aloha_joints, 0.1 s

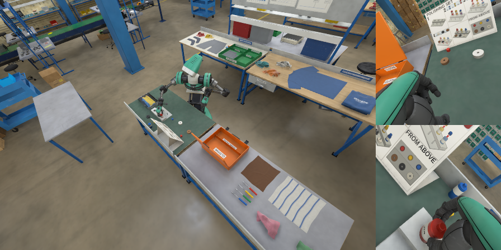R joints 50 55 -30 96 43 -77 38, 605 -362 77, 0 3 -100, 96 -27 0, 31, tips 16 23 124, 24 69 125, 7 69 124, -10 43 56, -22 42 51. L joints 33 59 -4 136 63 -85 38, 450 203 183, 6 -19 -98, -98 19 -9, 23, tips 15 -21 124, 15 -73 125, 6 -43 74, -10 -40 66, -21 -39 60. Torso joints 197. Base. Camera 1900 559 1656, -58 -25 -78, -25 96 -12
[0.568, 1.026, -0.078, 2.382, 1.102, -1.484, 0.671, 0.24, 0.015, -0.021, 0.124, 0.015, -0.073, 0.125, 0.006, -0.043, 0.074, -0.010, -0.040, 0.066, -0.021, -0.039, 0.060, 0.879, 0.960, -0.520, 1.679, 0.751, -1.341, 0.671, 0.32, 0.016, 0.023, 0.124, 0.024, 0.069, 0.125, 0.007, 0.069, 0.124, -0.010, 0.043, 0.056, -0.022, 0.042, 0.051, 0.197, 0.000, 0.000, 0.000]

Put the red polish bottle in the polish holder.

[0.569, 1.026, -0.079, 2.382, 1.102, -1.484, 0.671, 0.23, 0.015, -0.020, 0.124, 0.015, -0.073, 0.125, 0.006, -0.043, 0.074, -0.010, -0.040, 0.065, -0.021, -0.039, 0.059, 0.874, 0.964, -0.518, 1.684, 0.752, -1.340, 0.673, 0.17, 0.017, 0.030, 0.123, 0.023, 0.065, 0.124, 0.007, 0.066, 0.124, -0.010, 0.043, 0.056, -0.021, 0.042, 0.051, 0.197, 0.000, 0.000, 0.000]
